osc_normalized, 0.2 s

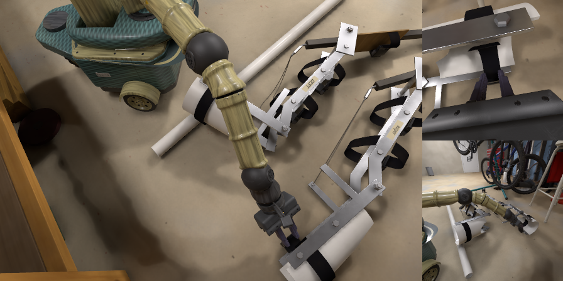R 557 -639 86, 46 -51 -72, -71 -70 4, 25. Camera 434 -731 871, -15 42 -89, 99 13 -11

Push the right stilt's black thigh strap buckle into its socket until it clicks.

[0.019, -0.016, 0.084, 0.000, 0.000, 0.000, 0.53]
